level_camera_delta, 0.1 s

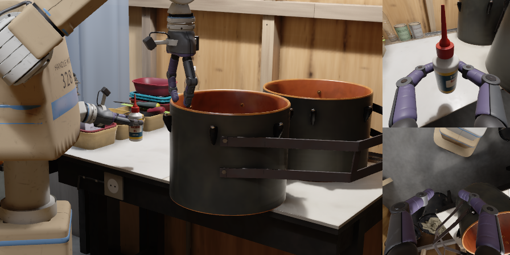R -18 282 1376, 1 100 -1, -44 1 90, 44, tips 0 -31 146, 0 30 147. L -169 473 1934, 81 26 52, 54 0 -84, 34, tips 0 25 145, 0 -25 145. Camera 628, 0 25 97, 100 -1 0

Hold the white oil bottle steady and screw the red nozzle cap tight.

R500500500500500500501t500500500i500500500 L494501549500480500485t500470487i500547472
